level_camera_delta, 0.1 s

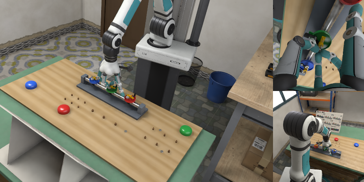R -54 725 1026, 0 100 0, -88 0 -47, 6, tips 0 -11 133, 98 -32 141, 7 9 133, -7 9 133, -101 -32 140. Base. Camera 812, 7 58 81, 99 -12 0

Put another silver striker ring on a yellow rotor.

R501501501500500500494t500504497i504499497m498497497r503497497l498500499 B500500500
